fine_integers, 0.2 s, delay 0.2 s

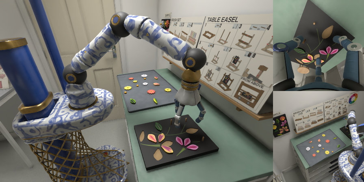R 522 -290 89, 0 0 -100, 8 -100 0, 90, tips 0 -54 147, 46 26 147, -46 27 147. Base. Camera 260 -673 470, 14 86 -49, 98 -20 -6
52217,-28981,8876,-31370,-1218,67,9045,0,-5385,14715,4575,2623,14712,-4592,2665,14709,0,0,0

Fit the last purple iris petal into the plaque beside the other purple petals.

52219,-28981,8878,-31370,-1220,66,14182,0,-7971,14669,6830,3897,14674,-6912,3993,14625,1,-18,0
